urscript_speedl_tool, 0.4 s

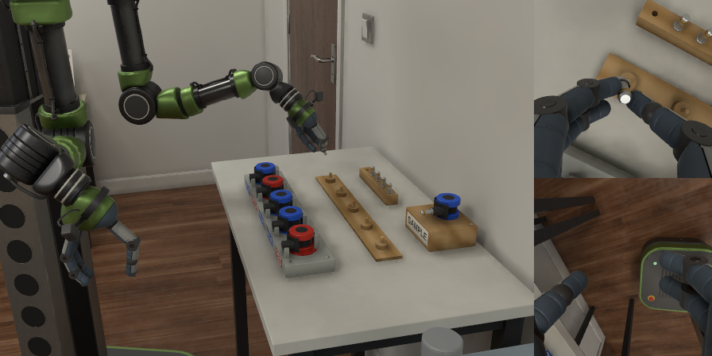R -286 536 894, 14 99 -1, -99 14 4, 62, tips 0 -40 146, 12 39 147, -12 39 146. L 125 555 1539, 43 87 25, 56 -4 -83, 8, tips 0 11 146, 12 -10 147, -12 -18 147. Base. Camera 1510, -1 39 92, 100 3 0

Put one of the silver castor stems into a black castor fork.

speedl(in_tool([0.001, 0.000, 0.000, 0.00, 0.00, 0.00]), a=5) # right
rq_move(129) # right
set_thumb([0.000, 0.000, 0.000]) # right
set_index([0.000, 0.000, 0.000]) # right
set_middle([0.000, 0.000, 0.000]) # right
speedl(in_tool([-0.179, -0.065, -0.118, 0.02, 1.04, 0.91]), a=5) # left
rq_move(255) # left
set_thumb([0.000, 0.000, 0.000]) # left
set_index([0.000, 0.000, 0.000]) # left
set_middle([0.000, 0.000, 0.000]) # left
set_base([0.000, 0.000, 0.000])
